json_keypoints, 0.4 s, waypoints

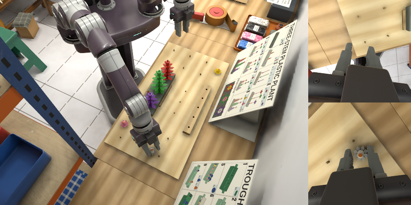R 675 -101 38, 38 5 -93, 14 -99 0, 32. L 269 242 133, 14 2 -99, 19 -98 0, 32. Camera 937 -208 873, -46 21 -87, 43 90 -1
{"right": {"points": [630.3, -107.4, 149.1, 671.7, -75.5, 38.0, 679.1, -127.2, 38.1]}, "left": {"points": [251.9, 239.7, 252.1, 273.7, 216.7, 133.5, 263.9, 268.0, 133.2]}}

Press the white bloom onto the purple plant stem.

{"right": {"points": [630.7, -108.1, 149.0, 674.5, -92.0, 38.0, 677.3, -112.0, 38.0]}, "left": {"points": [252.3, 239.7, 252.0, 274.0, 216.7, 133.4, 264.2, 268.0, 133.1]}}
